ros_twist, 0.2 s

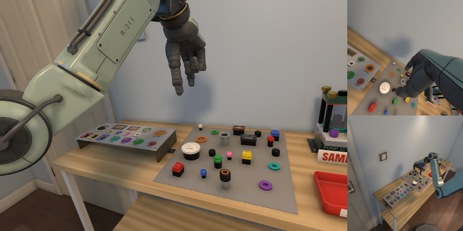R 587 28 230, 0 0 -100, 91 42 0, 44, tips 20 13 149, 19 99 150, 8 52 90, -14 48 80. Camera 244 -344 333, 57 74 -35, 76 -64 -12

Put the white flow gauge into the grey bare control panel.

twist: {linear: {x: -0.001, y: 0.000, z: -0.091}, angular: {x: 0.00, y: 0.00, z: 0.00}}
gripper: {position: 0.044}
thumb: {thumb_x: 0.000, thumb_y: 0.000, thumb_z: 0.000}
index: {index_x: 0.000, index_y: 0.000, index_z: 0.000}
middle: {middle_x: 0.000, middle_y: 0.000, middle_z: 0.000}
ring: {ring_x: 0.000, ring_y: 0.000, ring_z: 0.000}
